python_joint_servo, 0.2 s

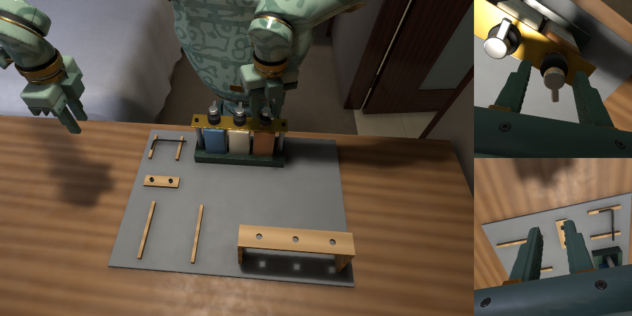R joints 130 52 -111 102 141 -108 -13, 497 -277 236, 1 -1 -100, -100 -9 -1, 25. L joints 145 23 -125 129 135 -66 126, 356 96 184, 0 0 -100, -39 92 0, 47. Torso joints 267. Base. Camera 853 120 695, -57 -11 -82, -17 99 -1
right.servo_j([2.263, 0.899, -1.931, 1.788, 2.467, -1.878, -0.228])
right.gripper.move(0.025)
left.servo_j([2.531, 0.395, -2.184, 2.256, 2.356, -1.148, 2.206])
left.gripper.move(0.047)
torso.move(0.267)
base.move(0.000, 0.000, 0.000)

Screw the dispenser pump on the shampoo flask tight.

right.servo_j([2.265, 0.900, -1.931, 1.790, 2.469, -1.879, -0.227])
left.servo_j([2.532, 0.356, -2.243, 2.270, 2.294, -1.056, 2.400])
